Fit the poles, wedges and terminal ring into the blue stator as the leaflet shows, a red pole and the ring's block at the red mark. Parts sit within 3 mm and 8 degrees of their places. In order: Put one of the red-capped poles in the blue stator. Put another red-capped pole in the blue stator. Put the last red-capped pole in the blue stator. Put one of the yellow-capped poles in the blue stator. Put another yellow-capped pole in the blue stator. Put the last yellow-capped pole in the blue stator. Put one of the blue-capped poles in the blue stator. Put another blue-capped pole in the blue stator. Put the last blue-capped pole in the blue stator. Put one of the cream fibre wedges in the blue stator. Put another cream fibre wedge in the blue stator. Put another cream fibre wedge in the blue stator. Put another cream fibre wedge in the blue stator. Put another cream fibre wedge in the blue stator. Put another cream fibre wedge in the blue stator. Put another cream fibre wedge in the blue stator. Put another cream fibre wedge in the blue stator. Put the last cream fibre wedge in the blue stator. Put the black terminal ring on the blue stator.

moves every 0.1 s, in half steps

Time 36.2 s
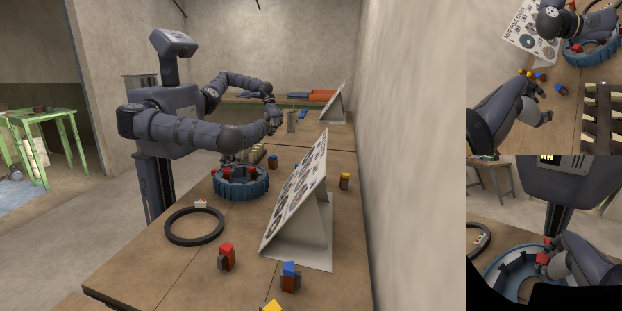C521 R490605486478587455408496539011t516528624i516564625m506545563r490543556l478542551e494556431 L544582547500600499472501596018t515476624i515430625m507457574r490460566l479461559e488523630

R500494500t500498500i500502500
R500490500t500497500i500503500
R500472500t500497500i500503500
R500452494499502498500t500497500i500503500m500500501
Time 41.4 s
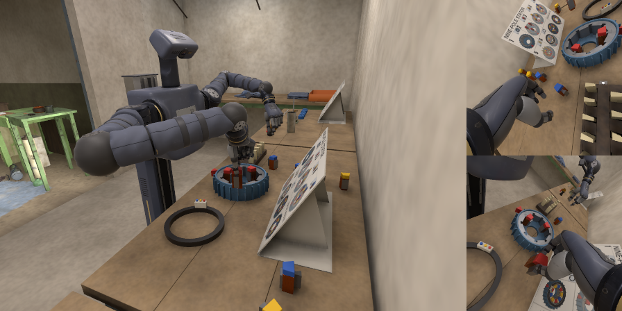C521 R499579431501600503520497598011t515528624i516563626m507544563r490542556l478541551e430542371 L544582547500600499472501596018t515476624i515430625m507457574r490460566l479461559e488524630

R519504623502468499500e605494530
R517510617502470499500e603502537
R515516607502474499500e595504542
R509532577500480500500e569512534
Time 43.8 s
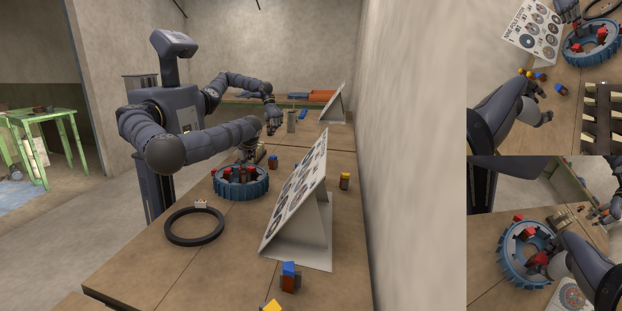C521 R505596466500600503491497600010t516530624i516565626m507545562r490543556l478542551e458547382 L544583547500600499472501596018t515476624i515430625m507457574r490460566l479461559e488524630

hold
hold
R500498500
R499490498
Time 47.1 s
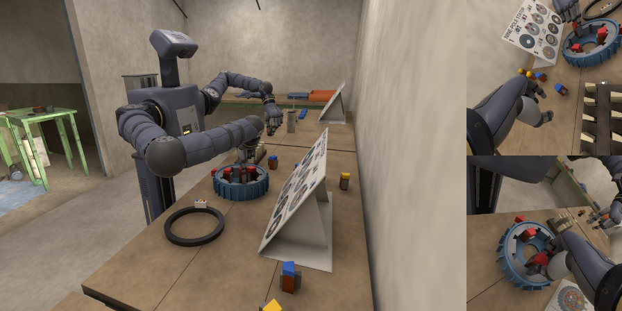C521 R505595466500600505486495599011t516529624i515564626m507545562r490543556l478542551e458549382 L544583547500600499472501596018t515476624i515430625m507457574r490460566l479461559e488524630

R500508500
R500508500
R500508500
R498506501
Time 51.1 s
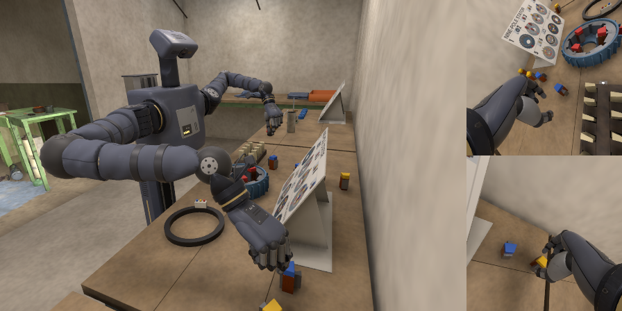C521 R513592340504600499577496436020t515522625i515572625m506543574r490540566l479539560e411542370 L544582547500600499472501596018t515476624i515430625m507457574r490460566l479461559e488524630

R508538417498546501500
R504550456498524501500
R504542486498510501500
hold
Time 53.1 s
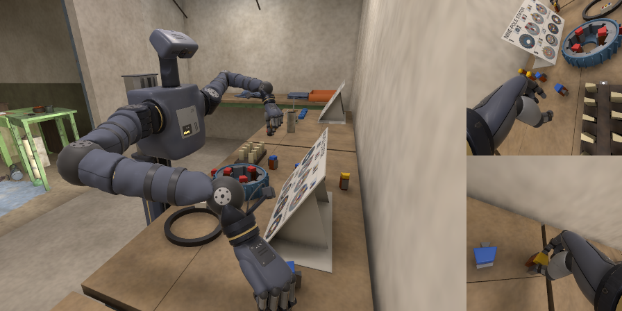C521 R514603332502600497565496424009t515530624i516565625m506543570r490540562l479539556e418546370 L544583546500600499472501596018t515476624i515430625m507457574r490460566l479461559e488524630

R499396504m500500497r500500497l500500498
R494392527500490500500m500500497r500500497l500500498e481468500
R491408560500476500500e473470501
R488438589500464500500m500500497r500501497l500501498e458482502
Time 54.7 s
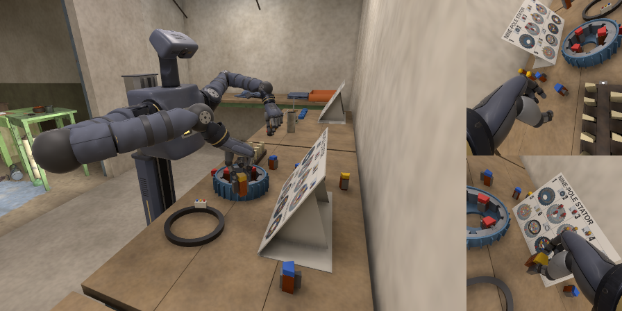C521 R502580418504600501595496531010t515530624i516565625m506545562r490542556l478542551e408539370 L544583547500600499472501596018t515476624i515430625m507457574r490460566l479461559e488524630

R482502627501450502500e563490498
R484502626500450500500
R484502626502450499500
R483506624503452501500
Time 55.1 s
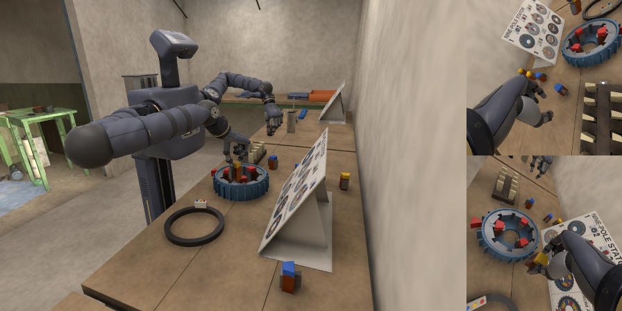C521 R498581449503600502574496567010t515530624i516565625m506545562r490542556l478542551e424537371 L544582547500600499472501596018t515476624i515430625m507457574r490460566l479461559e488524630

R483510618503454501500
R487522597503462501500
R492538564502476499500e561514519
R495548534502486499500e534520512
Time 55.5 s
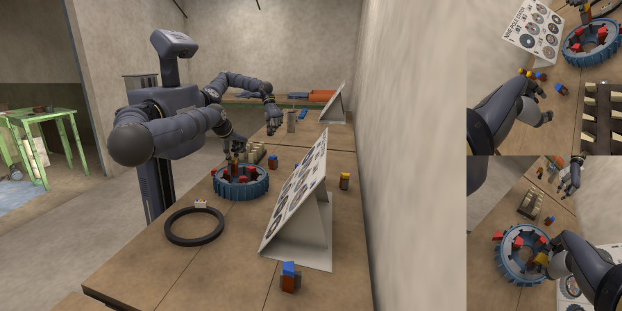C521 R496587467502600503556496583010t515530624i516565625m506545562r490542556l478542551e443539375 L544583547500600499472501596018t515476624i515430625m507457574r490460566l479461559e488524630

R496548512e511524502
R499536503
hold
hold
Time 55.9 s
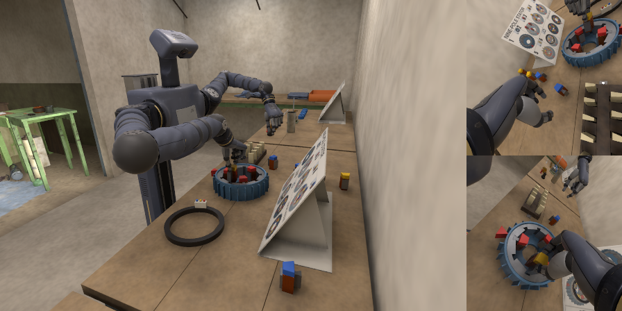C521 R495594468502600504554496584010t515530624i516565625m506545562r490542556l478542551e444543375 L544583547500600499472501596018t515476624i515430625m507457574r490460566l479461559e488524630

R500498500
hold
R499498498498500501500
R500500500
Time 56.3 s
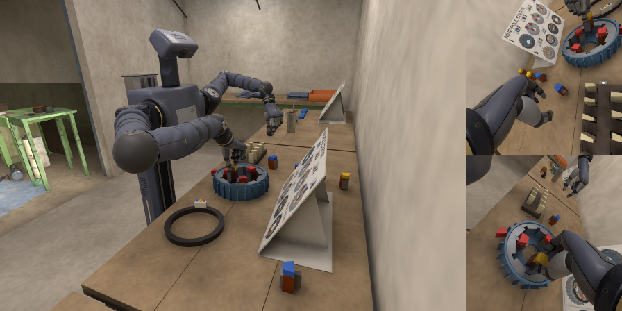C521 R495594468502600503554496584010t515530624i516565625m506545562r490542556l478542551e444543375 L544583547500600499472501596018t515476624i515430625m507457574r490460566l479461559e488524630

R501502502498502501500
R500506500
R500508500
R500508500
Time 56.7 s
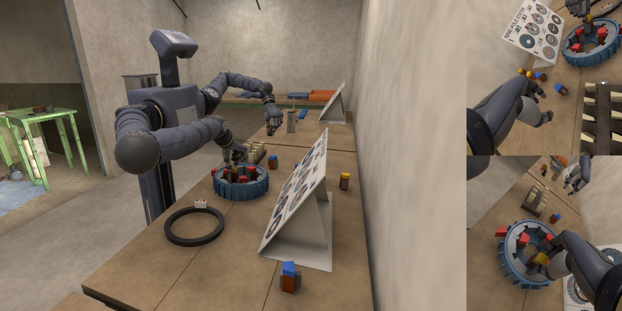C521 R495596468501600503555497583010t515530624i516565625m506545562r490542556l478542551e445544376 L544583547500600499472501596018t515476624i515430625m507457574r490460566l479461559e488524630

R500508500
R500508500
R500506500
hold
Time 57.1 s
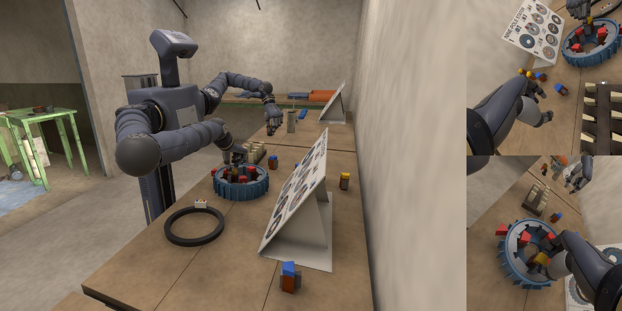C521 R496598468501600503555497583010t515530624i516565625m506545562r490542556l478542551e445545376 L544583547500600499472501596018t515476624i515430625m507457574r490460566l479461559e488524630

hold
hold
R498510501 L521500482500488500500t500501500i500499500
R498522501 L545502464500474500500
R500526500 L569506443500460500500
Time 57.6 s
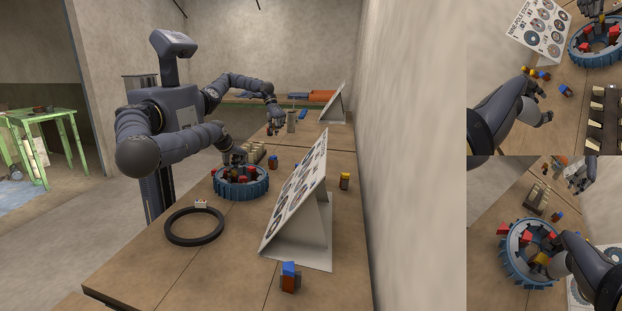C521 R495600468502600503555497583010t515530624i516565625m506545562r490542556l478542551e445547376 L547582544500600499466501594019t515476624i515429625m507457574r490460566l479461559e493526629

R500524500 L587506428499450498500
R500518500 L593506420497442497500
R500516500t502517495i502484495r500501500 L589508415497440497500e622648412
Rt501507498i501494498 L579510403499440496500e616626382
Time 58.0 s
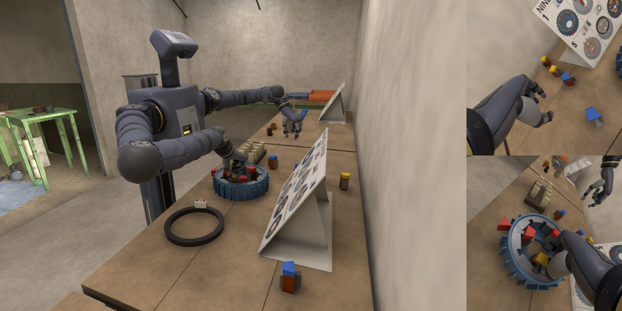C521 R495605468501600503555497583010t515530624i515565625m506545562r490542556l478542551e445550376 L567585527500600498429501571019t515477624i515429625m507457574r490460566l479460559e518554617

R499498498t500499500i500501500r500499500 L571510391501440496500
R499498498t500498500i500502500r500499500 L560518384501438496500
R500492500t500497500i500502500 L550522381501440496500
R498472501t499496500i500503500 L540532389501448496500
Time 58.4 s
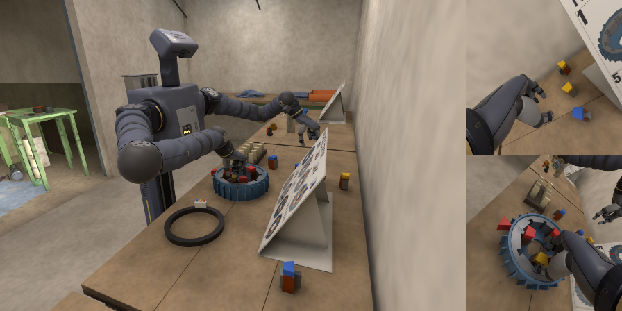C521 R495605468501600503555497583014t515528625i515568626m506545562r490542556l478542551e445549376 L580588506502600498408502538019t515477624i515429625m507457574r490460566l479460559e538571584

R497450497t500497500 L533544404501456496500
R499430477500506500500t500497500i500501500m500499502r500500502l500499501 L521550438501470496500
R497422453498512501500m500499507l500499503e447452482 L509550471501486497500
R494438422499520503500t500499500m500499508r500499506l501498506e413462475 L502534493501496497500
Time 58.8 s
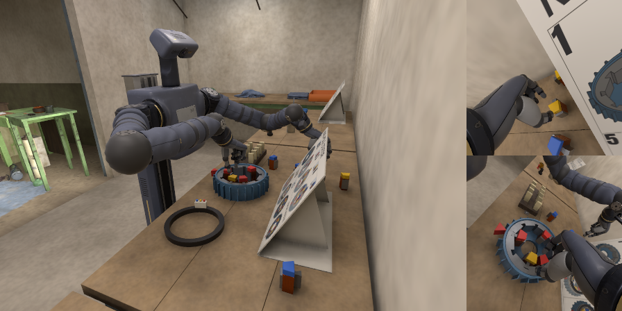C521 R495591463502600502559497581018t515524625i515570626m506544565r490542557l478541552e439541374 L586599488504600499401504510019t515477624i515429625m507457574r490460566l479460559e541577566

R492464395499526503500m500499507r500499504l501499504
R491480381500530500500m500500502
R492484378500530500500m500500502r500500502l500500502
R493488380499530503500m500500502
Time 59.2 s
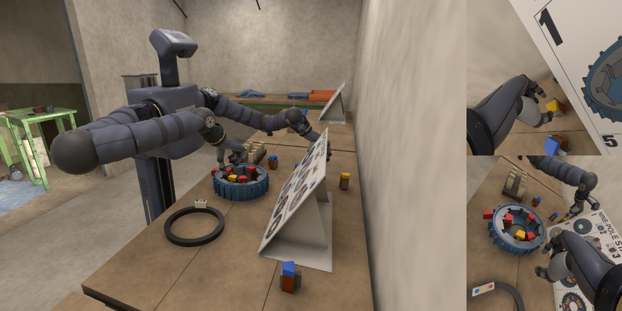C521 R493585438502600502575497566018t515524625i515570626m506543571r490541562l478540556e414540370 L586600488505600500401505510019t515477624i515429625m507457574r490460566l479460559e541578566

R493490380499530503500r500500502
R493494380499532503500m500500502r500500502l500500502
R492496378499532503500r500500502
R492498382498530501500r500500502
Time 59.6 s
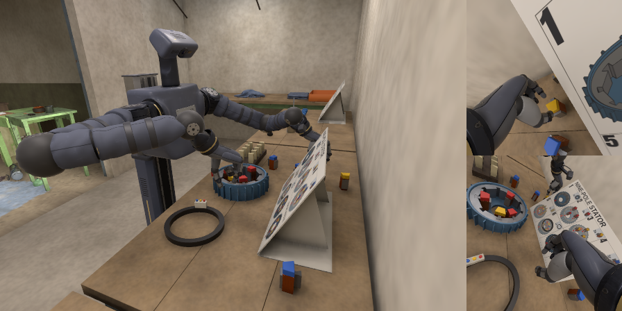C521 R491583412501600502588499547018t515524625i515570626m506543574r490541565l478540559e396542372 L586600488505600500401505510019t515477624i515429625m507457574r490460566l479460559e541578566

R492500391498526501500l501499501
R496500413498522501500
R498498439498516501500
R498500469498508501500
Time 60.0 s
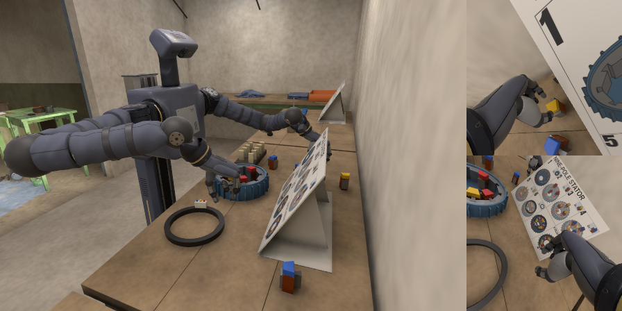C521 R490583394501600501595499533018t515524625i515570626m506543574r490540566l479539560e389542374 L586600488505600500401505510019t515477624i515429625m507457574r490460566l479460559e541578566

R499500490
hold
hold
hold
hold
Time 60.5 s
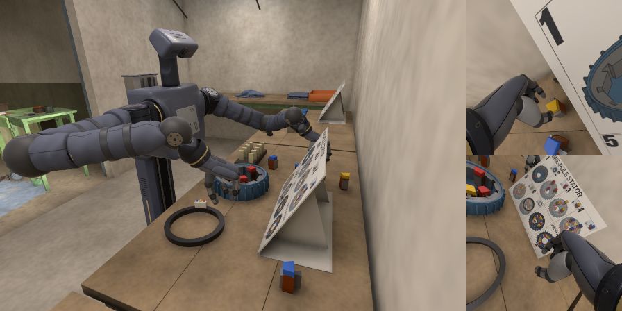C521 R490583391500600500595500531018t515524625i515570626m506543574r490540566l479539560e389542374 L586600488505600500401505510019t515477624i515429625m507457574r490460566l479460559e541578566

L500520500500502500500
L499540498499504503500t500496500i500503500
L500540500t500495500i500504500
L500524500500502500500i500504500
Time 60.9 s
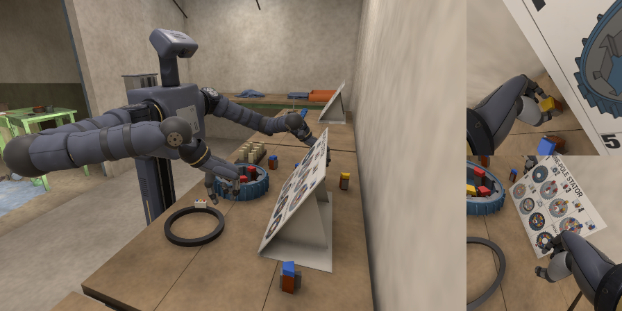C521 R490583391500600500595500531018t515524625i515570626m506543574r490540566l479539560e389542374 L586607488504600499401504512015t515474624i515431625m507457574r490460566l479460559e539581567

L498512501t500496500i500504500
Lt500501500i500504500
Lt500501500i499500500
Lt501493498i501507498m500500499r500500499
Lt501485496i502514496m500500497r500500497l500500497
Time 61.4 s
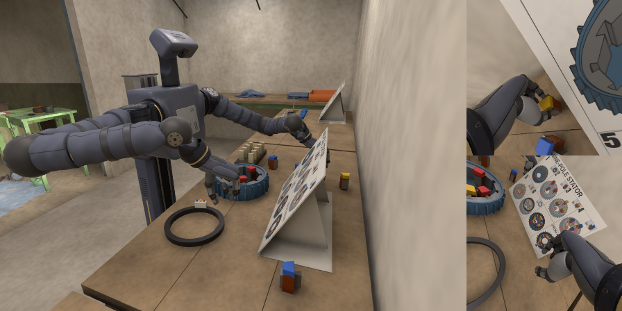C521 R490583391500600500595500531018t515524625i515570626m506543574r490540566l479539560e389542374 L586608488504600499401504512012t515472624i515434625m507457574r490460566l479460559e539581568

Lt502480494i503519494
L500494500m500500497r500500497
L500474500m500500497r500500497l501499498e510484499
L500444500i503518494m500500497l501499498
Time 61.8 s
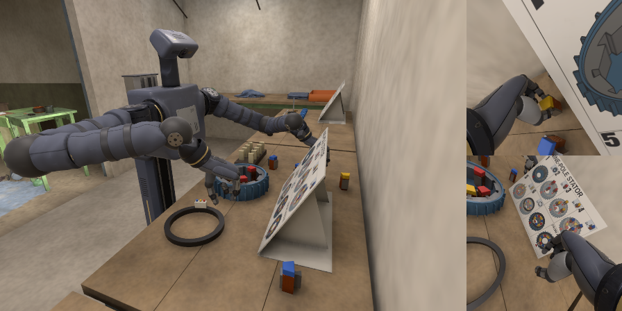C521 R490583391500600500595500531018t515524625i515570626m506543574r490540566l479539560e389543374 L586605488504600500401504512010t515471624i515435625m507457570r490460561l479460555e540580568

L500412500m500500497r500500497l501499498
L494394500500506500500m500500497l500500498
L480398505500524500500m500500497r500499497l500500498
L465418510500544500500
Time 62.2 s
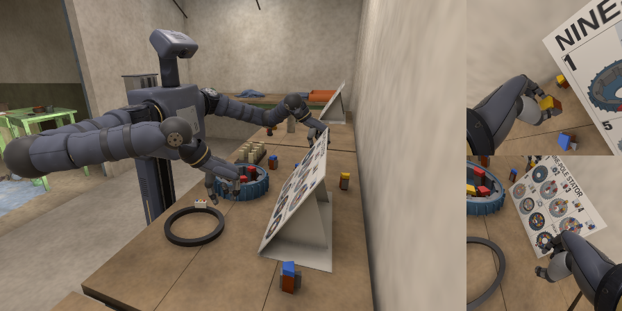C521 R490583391500600500595500531018t515524625i515570626m506543574r490540566l479539560e389543374 L584587488504600499402504520010t515471624i515435625m507456566r490460559l479459553e543572567

L455450515500560500500m500500497r500499498l500499498
L449478517500568500500e485490568
L446494516500572500500e480494570
L446496516500574500500m500499499r500499499
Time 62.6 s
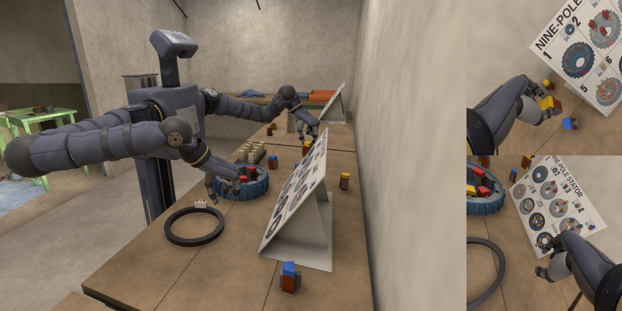C521 R490583391500600500595500531018t515524625i515570626m506543574r490540566l479539560e389543374 L572580492504600498428504569010t515471624i515435625m507456563r490459557l478459551e541569579

L446494516498574501500
L446496514499572503500
L446496514501572502500r499498499
L448496514501572502500
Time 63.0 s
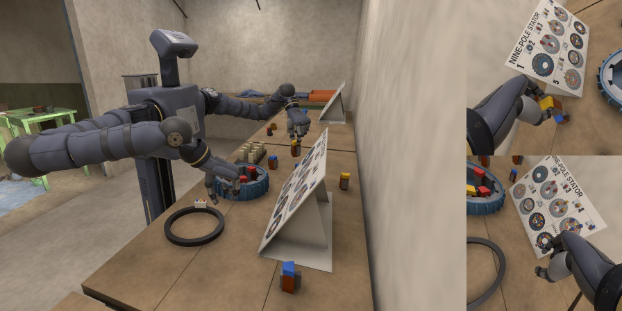C521 R490583391500600500595500531018t515524625i515570626m506543574r490540566l479539560e389543374 L560579495502600497474504596010t515471624i515435625m507456563r490457556l478458551e537569588

L447496512499572503500
L447498512499574503500
L446498510498574501500
L445498506500572500500
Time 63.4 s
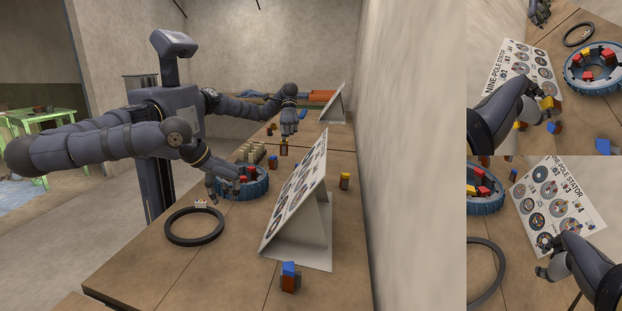C521 R490583391500600500595500531018t515524625i515570626m506543574r490540566l479539560e389543374 L550579497500600495521505598010t515471624i515435625m507456563r490457556l478458551e537570588

L444498504501572502500
L446498504501572502500
L446500502501572502500
L445500500503574501500
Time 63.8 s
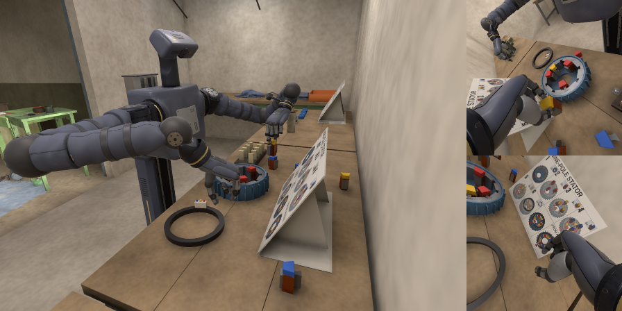C521 R490583391500600500595500531018t515524625i515570626m506543574r490540566l479539560e389543374 L538579498498600496569504573010t515471624i515435625m507456563r490457556l478458551e540572580

L444500498503574501500e522484454
L446500495501572502500e524462464
L446500495501572502500e524452464
L445500493501572502500e524450458
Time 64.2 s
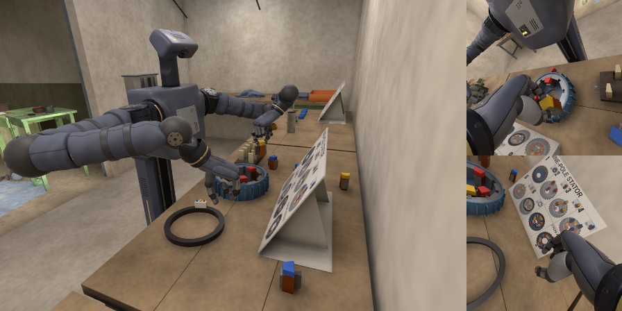C521 R490583391500600500595500531018t515524625i515570626m506543574r490540566l479539560e389543374 L525579498496600499598504519010t515471624i515435625m507456563r490457556l478458551e545565571

L444500492500570500500e522448448
L444500490500570500500e519450445
L444502490501572502500e516446435
L446502491503572501500e512442430
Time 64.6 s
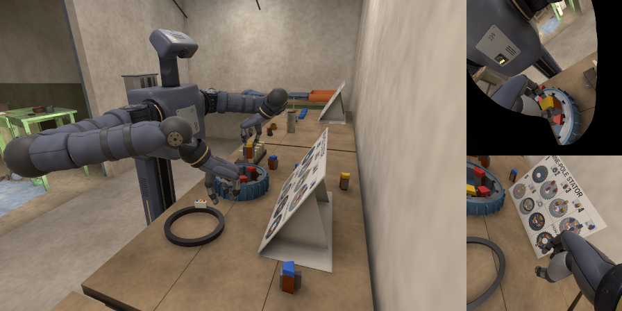C521 R490583391500600500595500531018t515524625i515570626m506543574r490540566l479539560e389543374 L513580496495600502594505465010t515471624i515435625m507456563r490457556l478458551e549554558

L446500491500572500500e507438428
L444500492500570500500e501434423
L446504491500568500500e493428422
Re501502502 L451510491500564500500e487434426
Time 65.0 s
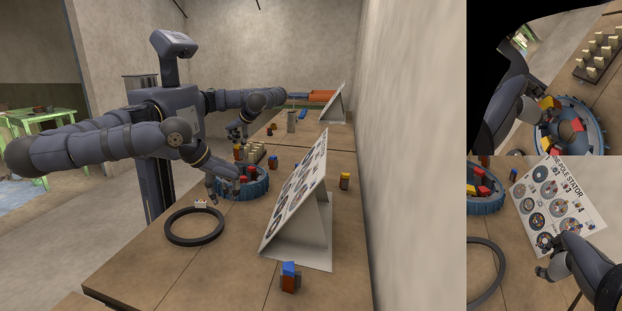C521 R490583391500600500595500531018t515524625i515570626m506543574r490540566l479539560e389543374 L503581494497600503568504427010t515471624i515435625m507456563r490457556l478458551e549540542

L462526494500548500500e486452441
L475542496501532502500e490478457
L487552500501518502500e496510476
L496544499e498520488
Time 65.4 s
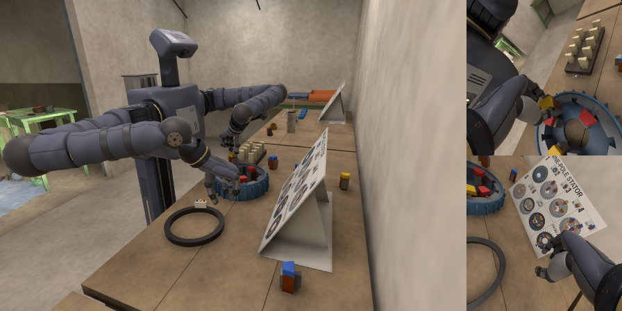C521 R490583391500600500595500531018t515524625i515570626m506543574r490540566l479539560e389542374 L496591493498600505545505411010t515471624i515435625m507455563r490457556l478458551e547535532

Re502500499 L500524500
L500506500
hold
hold
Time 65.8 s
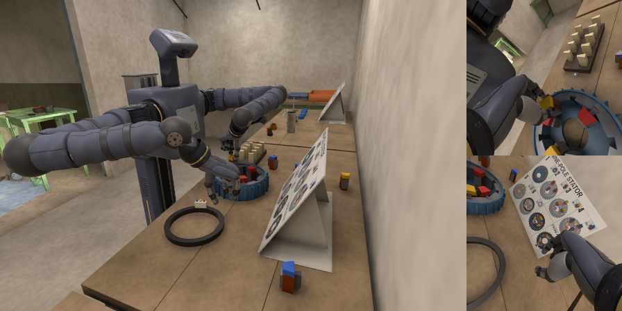C521 R490583391500600500595500531018t515524625i515570626m506543574r490540566l479539560e389542374 L496594493498600505545505411010t515471624i515435625m507455563r490457556l478458551e547537531

hold
L502498499500498500500
L502500499
L500504500
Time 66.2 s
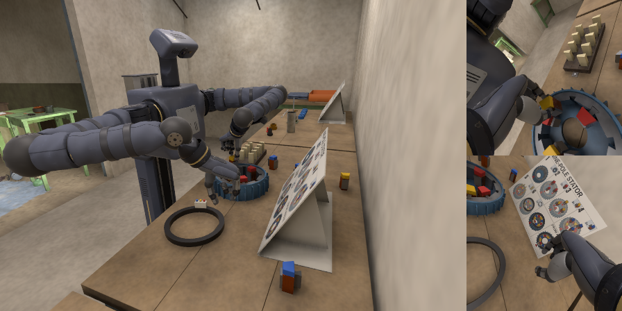C521 R490583391500600500595500531018t515524625i515570626m506543574r490540566l479539560e389542374 L497594493497600505546505411010t515471624i515435625m507455563r490457556l478458551e547537532

L500508500
L500508500t503481494
L500508500
L500508500
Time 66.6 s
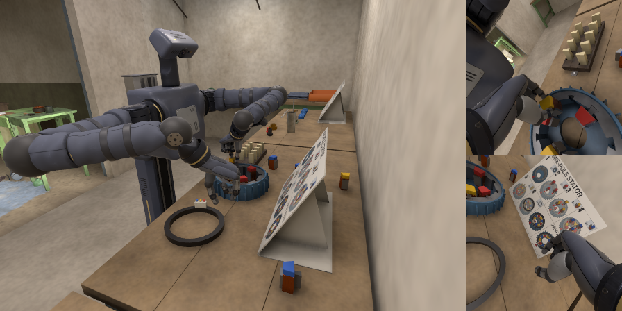C521 R490583391500600500595500531018t515524625i515570626m506543574r490540566l479539560e389542374 L497596493498600505546505411010t516471624i515435625m507455563r490457556l478458551e547538531

L498506501
L498502501
hold
L500498500
hold
L500500500
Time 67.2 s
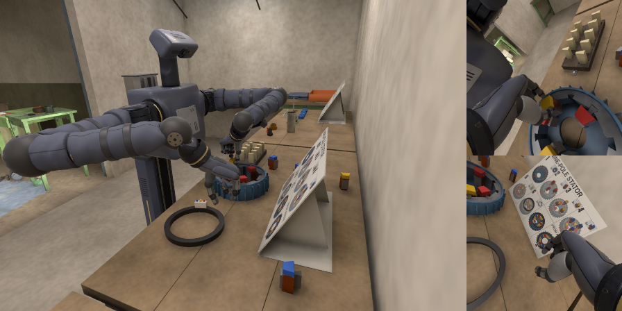C521 R490583391500600500595500531018t515524625i515570626m506543574r490540566l479539560e389542374 L497597493497600504546505411010t516471624i515435625m507455563r490457556l478458551e547539531

L500510500
L500520500
L500524500
L500524500
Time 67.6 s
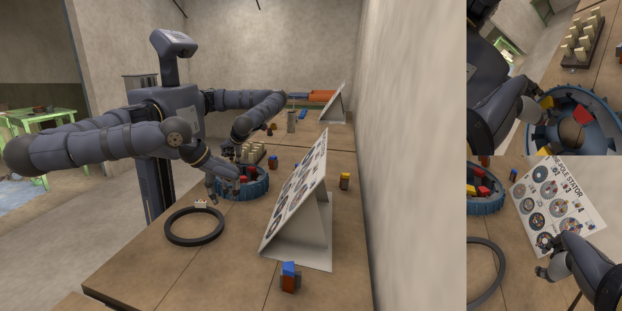C521 R490583391500600500595500531018t515524625i515570626m506543574r490540566l479539560e389542374 L497601493497600504546505411010t516470624i515435625m507455563r490457556l478458551e547542531

L500520500
L498514501t501486496i502513496
Lt500495499i500505499
L500498500t500501500i500499500
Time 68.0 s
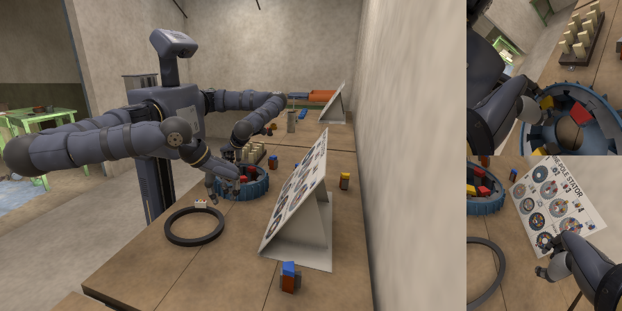C521 R490583391500600500595500531018t515524625i515570626m506543574r490540566l479539560e389542374 L497605493497600505546505411011t516471624i515435625m507455563r490457556l478458551e547544531

L500494500t500502500i500498500
L500488500t500503500i500498500
L501468502
L509448501498494501500t500502500i500498500
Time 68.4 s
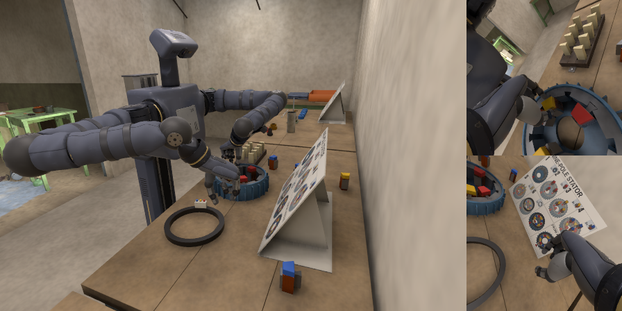C521 R490583391500600500595500531018t515524625i515570626m506543574r490540566l479539560e389542374 L497601493497600504546505411015t516474624i515432625m507455563r490457556l478458551e547542531

L541442503496476501500t500503500m500501504r500501502l500501502e509460550
L578448507494454502500m500501506r500502506l500501503
L607466510492438503500i500499500m499500507r500501504l501503504
L620486512492430503500i500499500m499500506r501503504l501501505
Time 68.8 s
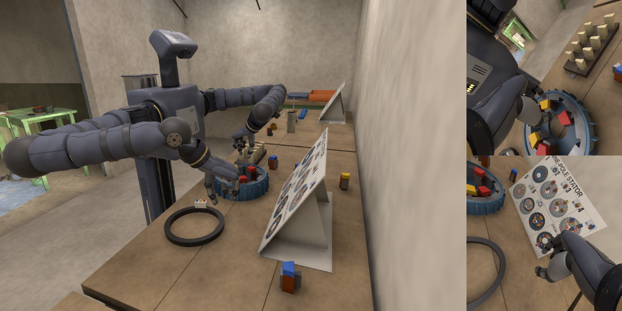C521 R490583391500600501595499531018t515524625i515570626m506543574r490540566l479539560e389543374 L508591493496600500566503425018t516476624i515430625m507457568r490459560l478460554e549537548

L624496511492428503500m500500502r500502504e498502594
L623496509490428501500m500500502l500500503
L623496509490428501500m500500502r500500502
L624496511492428501500r500500502l500500501
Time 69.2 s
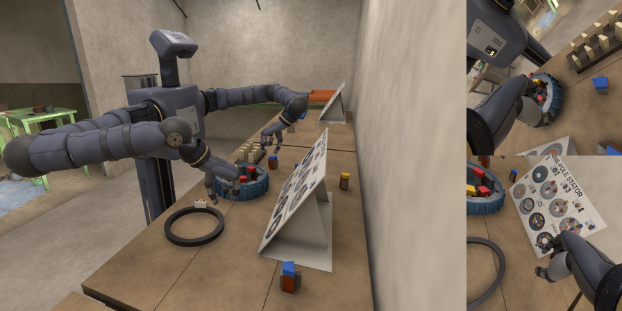C521 R490583391500600500595499531018t515524625i515570626m506543574r490540566l479539560e389543374 L539590495496599490597501477019t516477624i515429625m506457572r490461564l478461558e548538566

L625496508492428501500m500500502l501500501e491502541
Re502496499 L623496502490428501500r500499501e493500528
L619496491491426499500r500499501e498506513
L615500478491426499500e499506503
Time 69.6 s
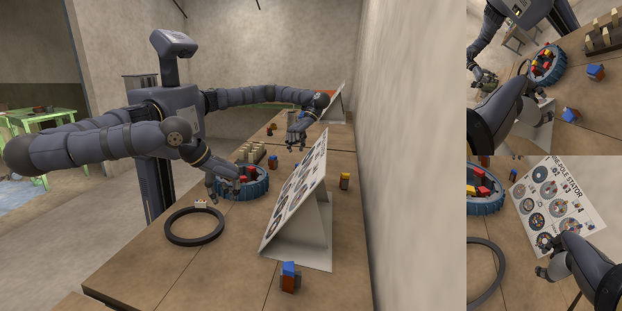C521 R490583391500600500595499531018t515524625i515570626m506543574r490540566l479539560e389542374 L566588496502599483595503532019t516477624i515429625m506457574r490460566l479461559e547540573

L611506460492428496500e504504482
L610506444494428494500e509504465
L602506427493430492500e509504457
L595510419493432492500e509504446
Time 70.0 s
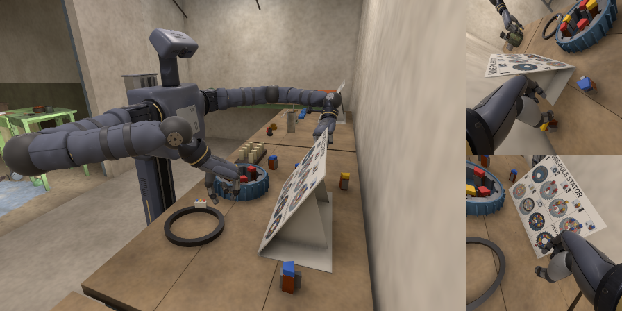C521 R490583391500600500595500531018t515524625i515570626m506543574r490540566l479539560e389542374 L590590485514597483565504576019t516477624i515429625m506457574r490460566l479461559e549541566

L585522420495438491500e506508443
L573534429495446491500e506512443
L545546453496466495500e504518461
L518548477499486496500
